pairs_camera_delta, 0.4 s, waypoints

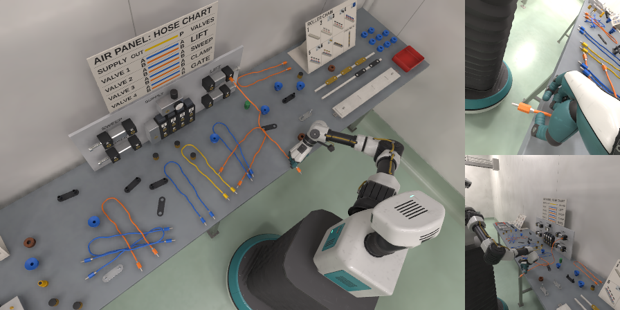R 324 47 1597, -3 50 86, -74 56 -36, 12, tips 17 28 107, 18 66 108, 7 43 75, -10 40 66, -21 39 60. Base. Camera 2301, 11 -42 -90

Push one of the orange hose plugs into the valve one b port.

position x=+0 y=+13 z=+25 rotation rx=+0.9 ry=-0.9 rz=-0.2 grip=+1 thumb thumb_x=+0 thumb_y=+0 thumb_z=+0 index index_x=+0 index_y=-1 index_z=+0 middle middle_x=+0 middle_y=+0 middle_z=+0 ring ring_x=+0 ring_y=+0 ring_z=-1 little little_x=+1 little_y=+0 little_z=-1 | base forward=+0 left=+0 turn_left=+0.0
